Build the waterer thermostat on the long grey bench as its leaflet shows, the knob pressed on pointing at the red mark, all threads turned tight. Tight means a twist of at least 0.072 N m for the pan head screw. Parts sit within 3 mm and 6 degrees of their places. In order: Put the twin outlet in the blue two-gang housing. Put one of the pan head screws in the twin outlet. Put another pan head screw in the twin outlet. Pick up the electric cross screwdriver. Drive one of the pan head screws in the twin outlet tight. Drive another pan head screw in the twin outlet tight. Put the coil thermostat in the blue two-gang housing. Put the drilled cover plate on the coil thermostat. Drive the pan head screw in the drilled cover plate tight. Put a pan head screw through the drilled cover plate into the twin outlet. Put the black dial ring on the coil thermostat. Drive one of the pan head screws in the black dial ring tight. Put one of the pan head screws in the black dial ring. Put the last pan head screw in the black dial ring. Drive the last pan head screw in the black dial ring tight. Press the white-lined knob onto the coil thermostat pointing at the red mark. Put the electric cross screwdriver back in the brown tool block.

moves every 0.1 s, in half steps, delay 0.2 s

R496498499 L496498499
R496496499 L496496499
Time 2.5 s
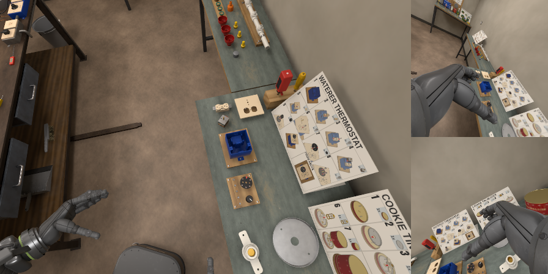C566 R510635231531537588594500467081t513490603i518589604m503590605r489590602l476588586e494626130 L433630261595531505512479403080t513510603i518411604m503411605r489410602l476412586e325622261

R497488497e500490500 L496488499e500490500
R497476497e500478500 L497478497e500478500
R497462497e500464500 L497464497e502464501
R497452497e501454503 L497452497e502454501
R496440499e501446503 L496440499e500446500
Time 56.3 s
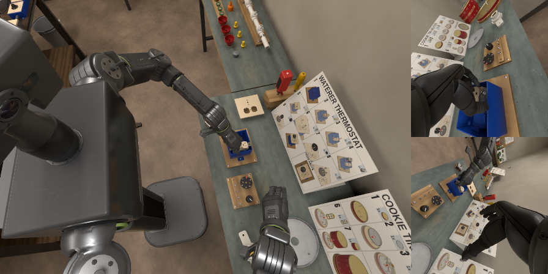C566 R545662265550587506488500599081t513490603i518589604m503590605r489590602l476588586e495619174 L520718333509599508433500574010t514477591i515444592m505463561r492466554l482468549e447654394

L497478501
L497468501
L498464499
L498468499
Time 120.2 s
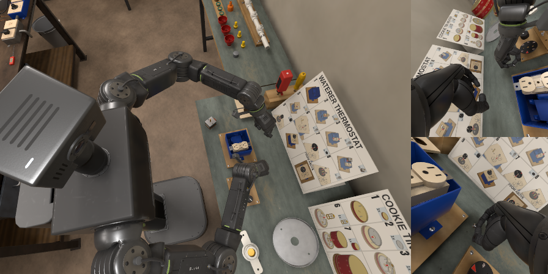C566 R547734314496600509593500537000t515532590i516543592m506538554r492536549l483534545e501687230 L551703345509599508434501575009t515476590i515445592m505464562r492466555l482467550e469660396

R499488496518492508500
R499484496524490510500
R499482496527488513500
R500480494529486514500
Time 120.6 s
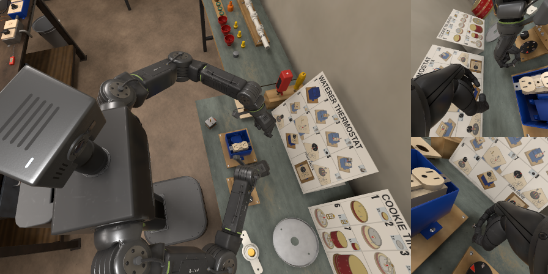C566 R547733314493599515592500539000t515532590i516543592m506538554r492536549l483534545e501687228 L551703345509599508434501575009t515476590i515445592m505464562r492466555l482467550e469660396

R502480494529486514500
R502480494530486512500
R502480494532486512500
R502480494532486512500
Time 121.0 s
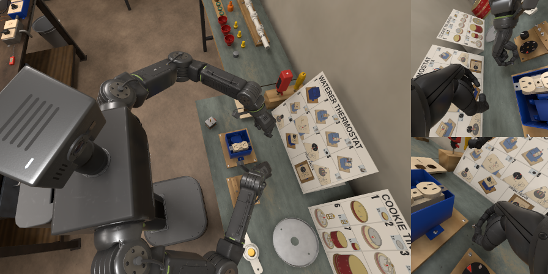C566 R547730314485594529589500546000t515532590i516543592m506538554r492536549l483534545e501685222 L551703345509599508434501575009t515476590i515445592m505464562r492466555l482467550e469660396

R502480494531486514500
R501480496529486514500
R501480496529486514500
R499482496530488512500e512482483
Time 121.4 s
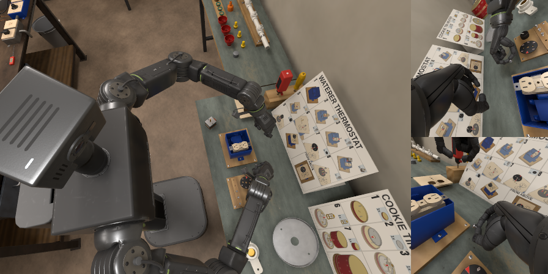C566 R547727314475587543585498553000t515532590i516543591m506538554r492536549l483534545e501683217 L551703344509599508434501575009t515476590i515445592m505464562r492466555l482467550e469660396

R499482497532488512500
R499482497531488514500
R500482500531488514500
R500484500531490516500
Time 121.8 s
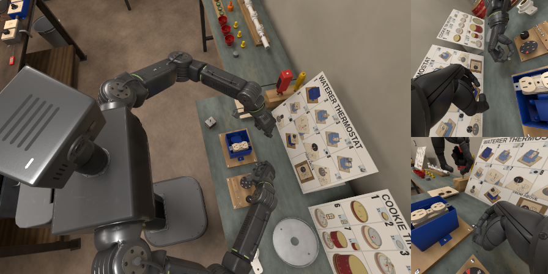C566 R547724314466577554581494558000t515532590i516543591m506538554r492536549l483534545e503681214 L551703345509599508434501575009t515476590i515445592m505464562r492466555l482467550e469660396

R497486501530494518500
R497488501529496520500
R496490501529496522500
R496490501529496522500
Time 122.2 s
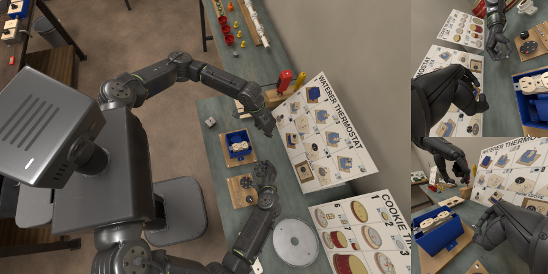C566 R547722315457563564578492561000t515532590i516543591m506538554r492536549l483534545e502682215 L551703344509599508434501575009t515476590i515445592m505464562r492466555l482467550e469660396

R496490501527496521500
R495492503527496521500
R494492504527496521500
R494492504528496524500
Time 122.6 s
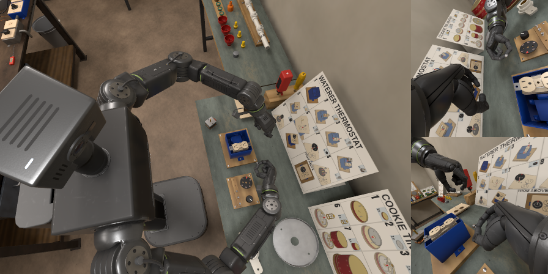C566 R546720315448547571578492562000t515532590i516543591m506538554r492536549l483534545e498686219 L551703344509599508434501575009t515476590i515445592m505464562r492466555l482467550e469660396

R494492504528496524500
R494492504529496522500
R494494504527498521500
R494492504527498521500
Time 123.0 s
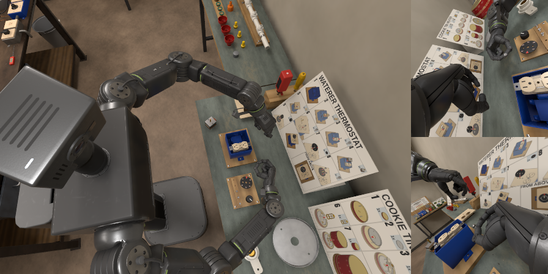C566 R546718316442529576578492563000t515532590i516543591m506538554r492536549l483534545e496689224 L551703345509599508434501575009t515476590i515445592m505464562r492466555l482467550e469660396

R494492504526496523500
R492492506527496521500
R492492506527496521500
R492492506525496521500
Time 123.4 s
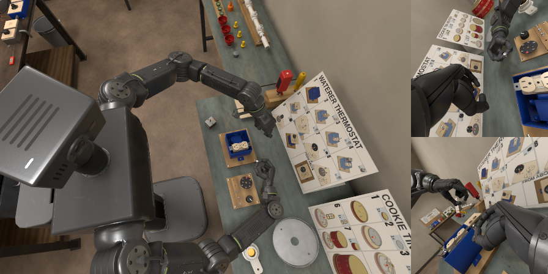C566 R545716317438510578578492563000t515532590i516543591m506538554r492536549l483534545e495691230 L551703344509599508434501575009t515476590i515445592m505464562r492466555l482467550e469660396

R495494503520498517500
R495494503515498511500
hold
R496498499505500504500
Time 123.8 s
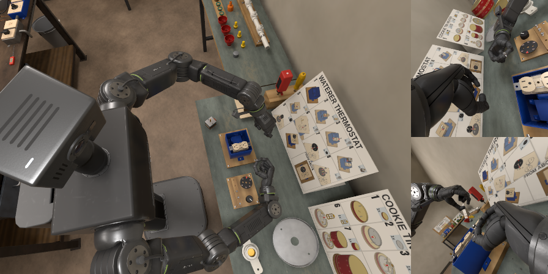C566 R544715318437494577577492563000t515532590i516543591m506538554r492536549l483534545e495691236 L551703345509599508434501575009t515476590i515445592m505464562r492466555l482467550e469660396

hold
hold
R498498499
hold
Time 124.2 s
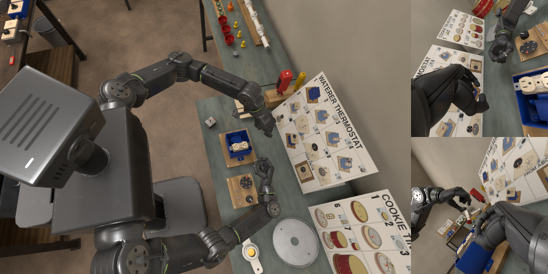C566 R544715318437490577577492563000t515532590i516543591m506538554r492536549l483534545e495691238 L551703345509599508434501575009t515476590i515445592m505464562r492466555l482467550e469660396

hold
L495498488
L489498475
L481498454
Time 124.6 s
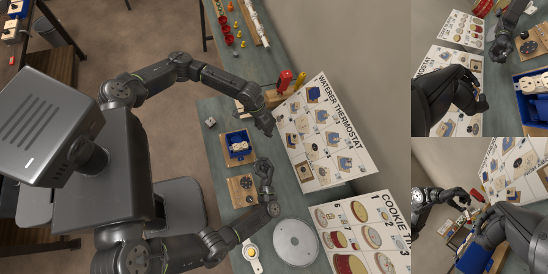C566 R544715318437490577577492563000t515532590i516543592m506538554r492536549l483534545e495691238 L551703345509599508434501575009t515476590i515445592m505464562r492466555l482467550e469660396

L475498433
L472496417
L470496411
L471500413
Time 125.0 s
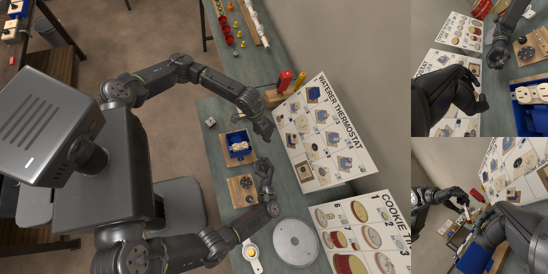C566 R544715318437490577577492563000t515532590i516543592m506538554r492536549l483534545e495691238 L549703337509599508434500575009t515476590i515445592m505464562r492466555l482467550e469661395

L477506421500500500500
L484512438
L492516451
L498520461
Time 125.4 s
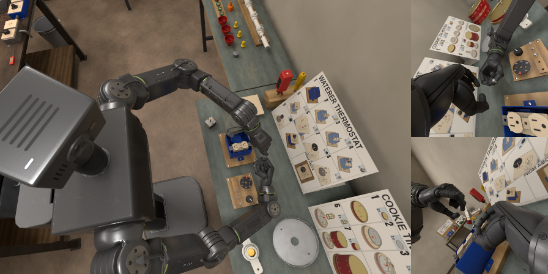C566 R544715318437490577577492563000t515532590i516543592m506538554r492536549l483534545e495691238 L545703324509599508434500575009t515476590i515445592m505464562r492466555l482467550e472664391

L500524468
L502524475
L500524481
L500520487e507504490
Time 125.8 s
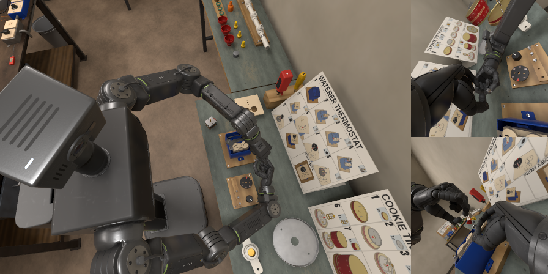C566 R544715318437490577577492563000t515532590i516543592m506538554r492536549l483534545e495691238 L544707318509599508434500575009t515476590i515445592m505464562r492466555l482467550e475667387

L498518493
L499514497
L498510499502500501500
hold
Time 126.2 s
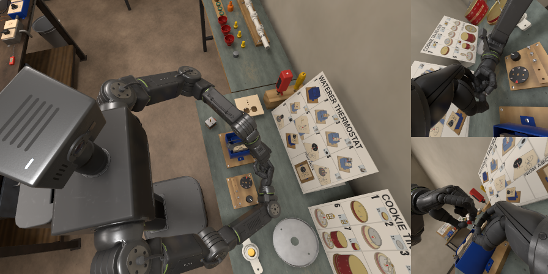C566 R544715318437490577577492563000t515532590i516543592m506538554r492536549l483534545e495691238 L545710316509599508434500575009t515476590i515445592m505464562r492466555l482467550e475668385

hold
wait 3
L498502499
L498504499498500499500
L498506499
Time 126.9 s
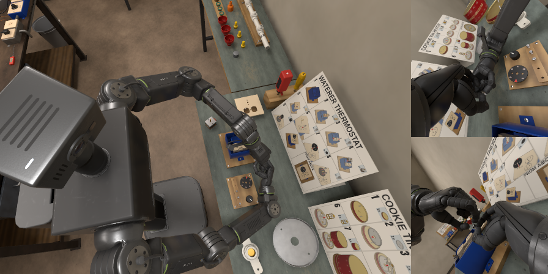C566 R544715318437490577577492563000t515532590i516543592m506538554r492536549l483534545e495691238 L545711316509599509434499575009t515476590i515445592m505464562r492466555l482467550e475669385

L498506499
hold
hold
hold
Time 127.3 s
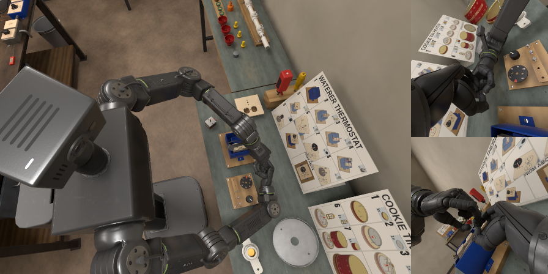C566 R544715318437490577577492563000t515532590i516543592m506538554r492536549l483534545e495691238 L545712316509599508434500575009t515476590i515445592m505464562r492466555l482467550e475669385

hold
L498500499
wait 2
Lt500495500i501505500
hold
Li501506500
Li500506500
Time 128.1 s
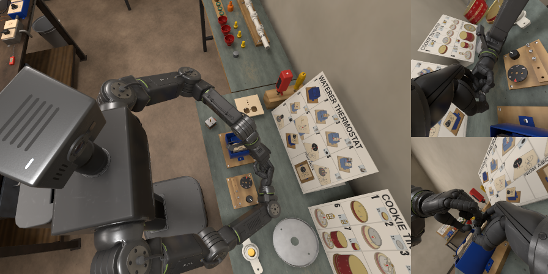C566 R544715318437490577577492563000t515532590i516543592m506538554r492536549l483534545e495691238 L545713316509599508434500575008t515476590i515445592m505464562r492466555l482467550e475669385

Lt500504500i500505500
Li501506499
Lt500501500i500501499
Lt500496499i500503498m500500499r500500499
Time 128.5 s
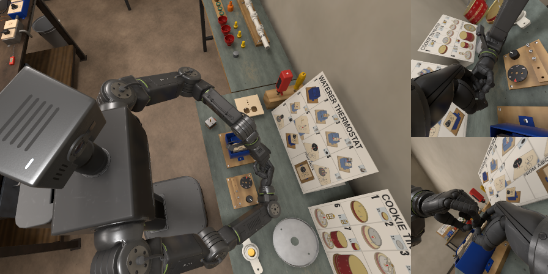C566 R544715318437490577577492563000t515532590i516543592m506538554r492536549l483534545e495691238 L545713316509599508434500575001t515472591i515453592m505464562r492466555l482467550e475669385

Lt500494498i500503497m500500497r500500497l501500498
Lt501494498i501504498
Li501505498m500500497
Lt500496499i501504499m500500497r500500498l501500498
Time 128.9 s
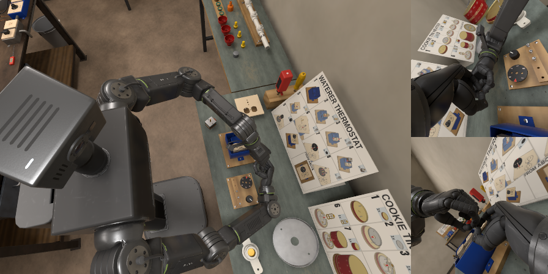C566 R544715318437490577577492563000t515531590i516543591m506538554r492536549l483534545e495691238 L545713316509599508434500575001t515472590i516455591m505464561r492466554l482467549e475669385

Lt500498499i500503499r500500498
Li500502499m500500498l500500498
Lr500499499l500499499
hold
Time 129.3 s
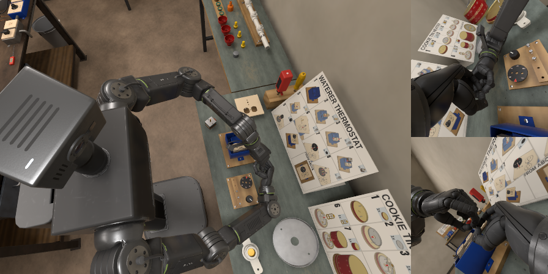C566 R544715318437490577577492563000t515531590i516543592m506538554r492536549l483534545e495691238 L545713316509599508434500575000t515472591i516455592m505464557r492467551l483467547e475669385

hold
hold
hold
hold
Lm500500501l500501501
hold
hold
hold
Ll501500501
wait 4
Rt500502499i500498499
Rt499500500i500499500
Rt500499500i500501500
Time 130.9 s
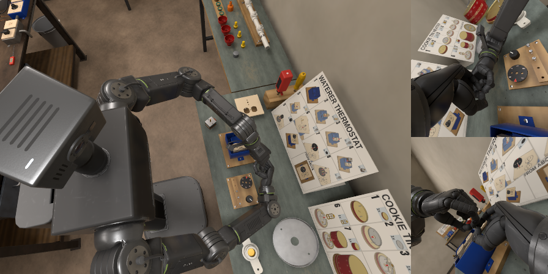C566 R544715318437490577577492563000t515531590i516543592m506538554r492536549l483534545e495691238 L545713316509599508434500575000t515473590i516455592m505464557r492466551l483467547e475669385

Rt500498500i500502500
Rt500497500i500503500
Rt500495500i499508500m500500502r500500501l500500501
Rt500490500i499512500m500499504r500498503
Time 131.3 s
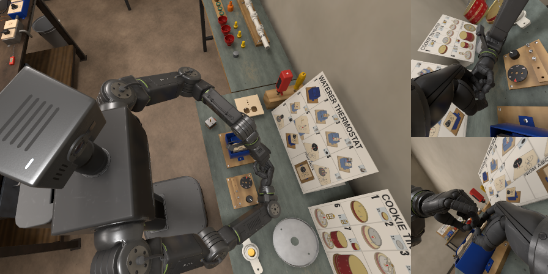C566 R544715318437490577577492563000t514530590i516544592m506538554r492536549l483534545e495691238 L545713316509599508434500575000t515473590i516455592m505464557r492466551l483467547e475669385

Rt500492500i498511500m500500505r500499502l500499502
Rt500496500m500500505r500497503l500499502
Rm500500504r500498503l500500502
Rl500500501
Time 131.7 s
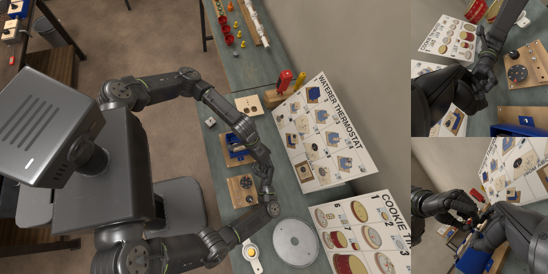C566 R544715318437490577577492563011t514522590i515555592m506537558r492535551l482534547e495691238 L545713316509599508434500575000t515473590i516455592m505464557r492466551l483467547e475669385

Rl500500501
Rr500500501l500500501
hold
Rr500501501l500500501
hold
R499498497
R500498494r500501501l500499501 L496498505
R503500490 L494496511
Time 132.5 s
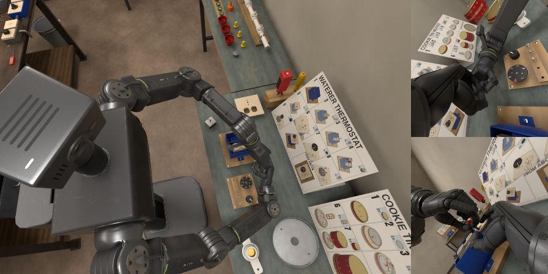C566 R544715318437490577577492563013t514522590i514558592m506537562r492533555l482533550e495691238 L545713316509599508434500575000t515473590i516455592m505464557r492466551l483467547e475669385

R509502486 L494494519
R512502483 L492494525
R516500478 L488494536
R519498474 L487496548
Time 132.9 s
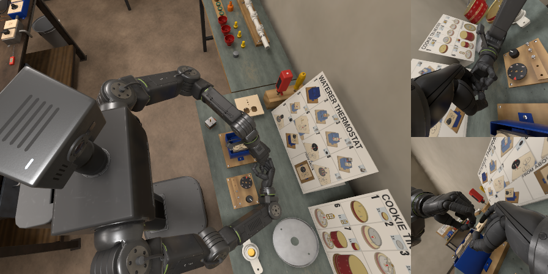C566 R545715317437490577577492563013t514522590i514558592m506537562r492534556l482533550e496691238 L544712318509599508434500575000t515473590i516455592m505464557r492466551l483467547e474669386

R522494471 L484498558
R523490467 L482498563
R523486467 L481498565
R521486469 L482498562
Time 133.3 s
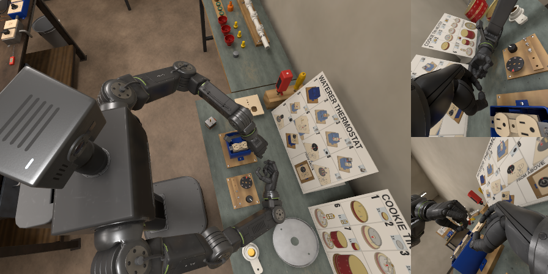C566 R548715313437490577577492563013t514522590i514558592m506537562r492534556l482533550e498689239 L543712325509599508434500575000t515473590i516455592m505464557r492466551l483467547e470667391

R516488476 L485504548
R512492483 L490510532
L493514517
L496516507
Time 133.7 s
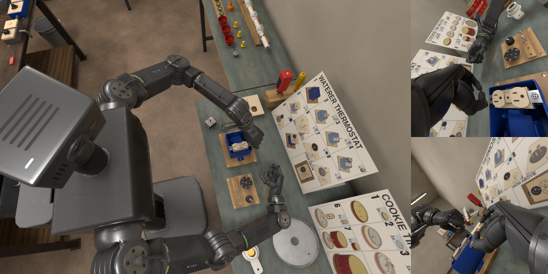C566 R552713308437490577577492563013t514522590i514558592m506537562r492534556l482533550e501687238 L540712335509599508434500575000t515473590i516455592m505464557r492466551l483467547e464665396

L497514501
L498510499
hold
hold
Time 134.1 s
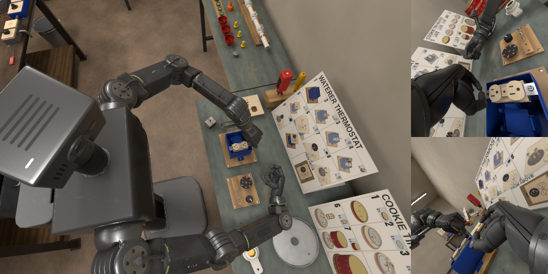C566 R553713308437490577577492563013t514522590i514558592m506537562r492534556l482533550e502686238 L540715337509599508434500575000t515473590i516455592m505464557r492466551l483467547e463665397

hold
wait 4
R494496498
hold
hold
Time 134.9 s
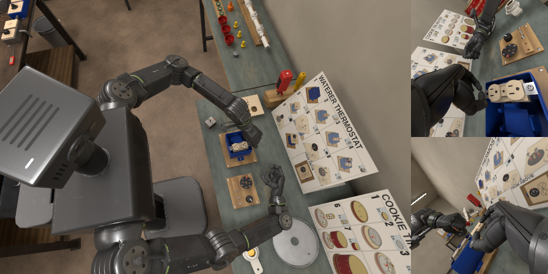C566 R553713308437490577577492563013t514522590i514558592m506537562r492534556l482533550e502686238 L540715337509599508434500575000t515473590i516455592m505464557r492466551l483467547e463665397

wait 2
L497502497
L497506495
L497510495
L497510497
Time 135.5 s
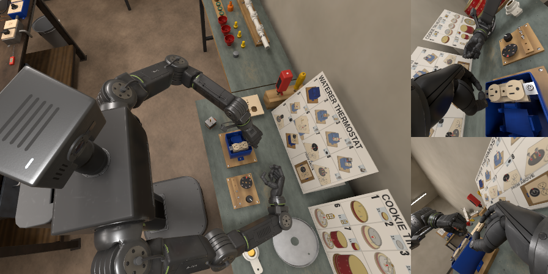C566 R553713308437490577577492563013t514522590i514558592m506537562r492534556l482533550e501686237 L540715337509599508434500575000t515473590i516455592m505464557r492466551l483467547e463665397

hold
hold
L498500499
hold
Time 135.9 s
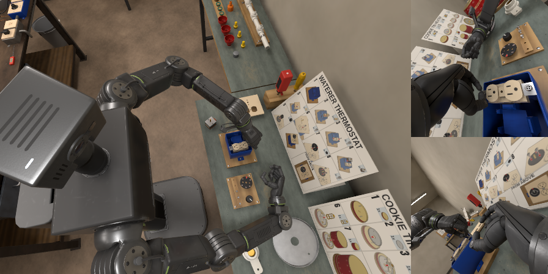C566 R553713308437490577577492563013t514522590i514558592m506537562r492534556l482533550e501686237 L540717337509599508434500575000t515473590i516455592m505464557r492466551l483467547e463666397

hold
L498502499
hold
L498504499
hold
L499500497
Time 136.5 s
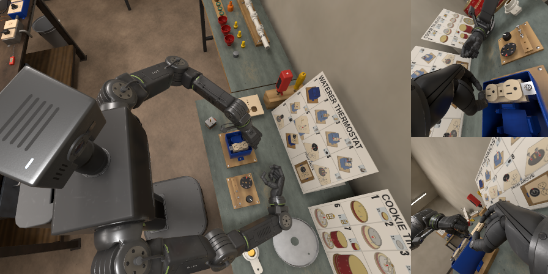C566 R553713308437490577577492563013t514522590i514558592m506537562r492534556l482533550e501686237 L540718337509599508434500575000t515473590i516455592m505464557r492466551l483467547e463666397

hold
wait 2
L498502499
L500504500
hold
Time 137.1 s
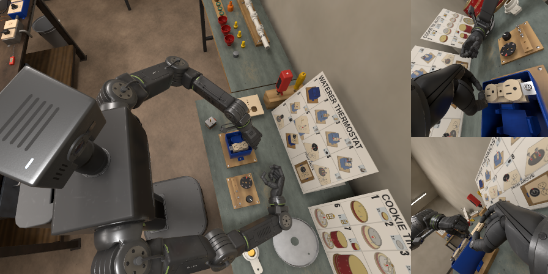C566 R553713308437490577577492563013t514522590i514558592m506537562r492534556l482533550e501686237 L540718337509599508434500575000t515473590i516455592m505464557r492466551l483467547e463666396

L498502499
hold
hold
Lt500499500i500501500
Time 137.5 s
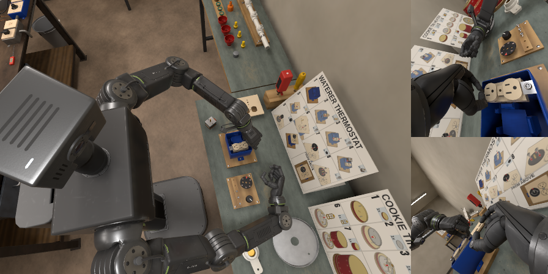C566 R553713308437490577577492563013t514522590i514558592m506537562r492534556l482533550e501686237 L540719337509599508434500575000t515472590i516455592m505464557r492466551l483467547e463666396

Lt501500500i500501500
Lt500501500i500499500
Lt500502500i500498499
Lt500503500i500497499
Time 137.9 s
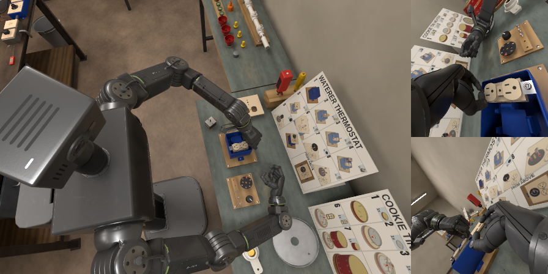C566 R553713308437490577577492563013t514522590i514558592m506537562r492534556l482533550e501686237 L540719337509599508434500575000t515472590i516455592m505464557r492466551l483467547e463666396

Lt500504500i499497500
Lt500508501i499491501m500500502r500500502l500500501
Lt499508501i499492500m500501503r500501503
Lt499505501r500501504l500500502
